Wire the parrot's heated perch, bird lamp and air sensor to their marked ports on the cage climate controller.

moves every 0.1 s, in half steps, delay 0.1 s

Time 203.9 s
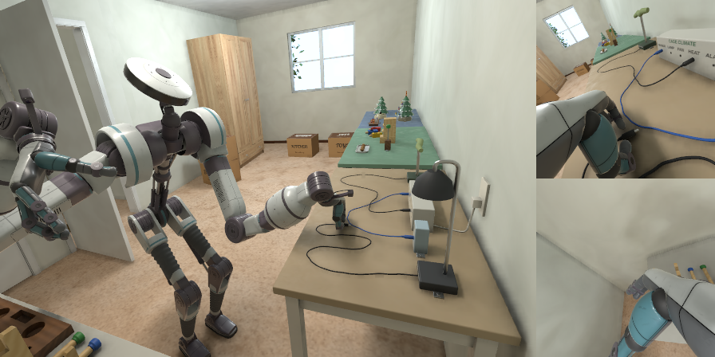C520 R404542375588547490468541415119t521486652i530630654m506630655e283586407 L556649498515599494464500407013t524465633i526418635m509446593e451654523

L498512500e499506511
L498508500
L500508500
hold
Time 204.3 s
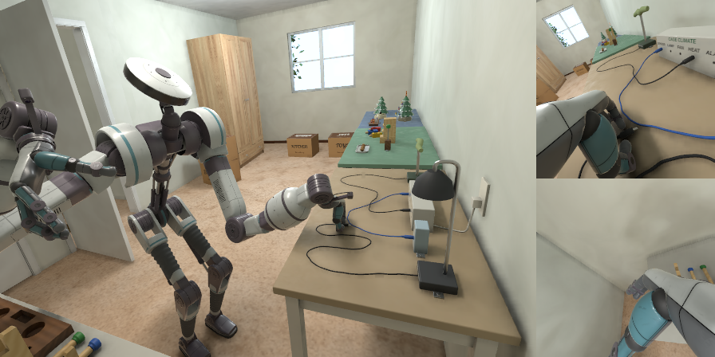C520 R403542375588547490468541415119t521486652i530630654m506630655e283586407 L556651498515599494464500407012t524465633i526419635m509446593e451655525

Lt500500501
hold
Li499499501
Lt500499501i499501501
L502506500t500496501i500504501
L504506499
Lt500497500i501505500
Lt500498500i501505500
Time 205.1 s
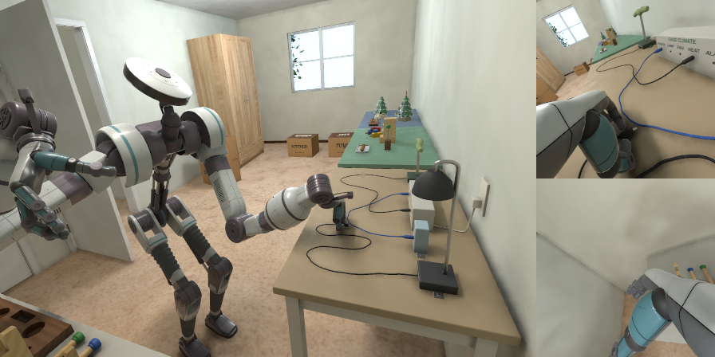C520 R403542375588547490468541415119t521486652i530630654m506630655e283586407 L556651498515599494464500407008t524462633i526422635m509446593e451655525

Li500505500
Lt500498501i500504501
Lt500498501i500504501
Lt500497501i500504501
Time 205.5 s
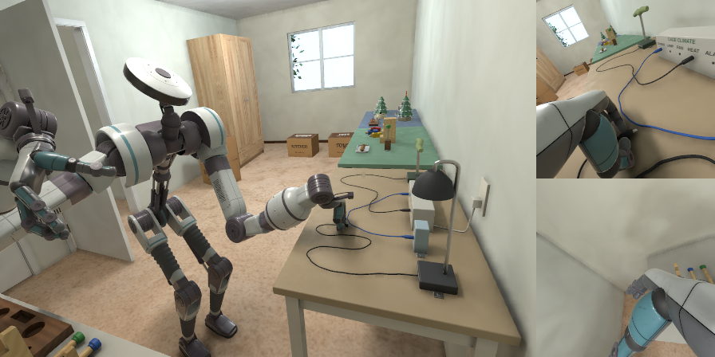C520 R403542375588547490468541415119t521486652i530630654m506630655e283586407 L557651498515599494464500407002t524459633i527428635m509446593e451655525

Lt500496500i500502500
Lt501494497i502506496m500500498
Lt502486493i503514492m500501496
Lt503481489i504519487
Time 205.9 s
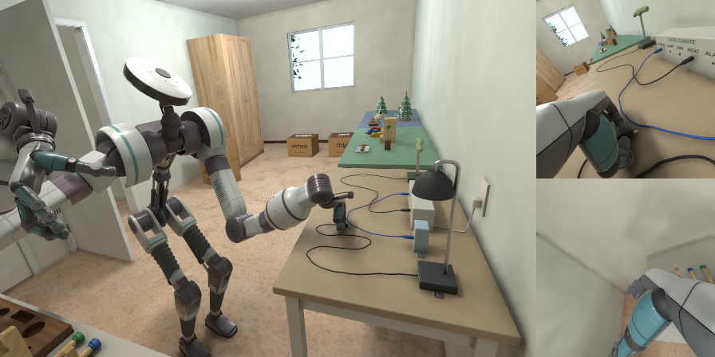C520 R403542375588547490468541415119t521486652i530630654m506630655e283586407 L557651498515599494464500407000t524457633i527430635m509446593e451655525

Li503518489m500500496
Lt503480490i503518489m500500496
Lm500500496
Lm500500496
